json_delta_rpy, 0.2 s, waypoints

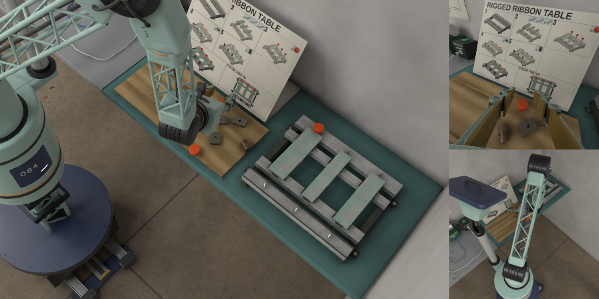R 425 537 80, -25 77 -59, 95 31 0, 56. Base. Camera 1019 -207 1349, -31 41 -86, 75 66 5

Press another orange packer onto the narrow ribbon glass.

{"arm": {"position": {"x": 0.3, "y": -0.4, "z": -26.5}, "rotation": {"roll": -0.3, "pitch": 0.3, "yaw": 0.0}}, "base": {"forward": 0.2, "left": 0.0, "turn_left": 0.0}}
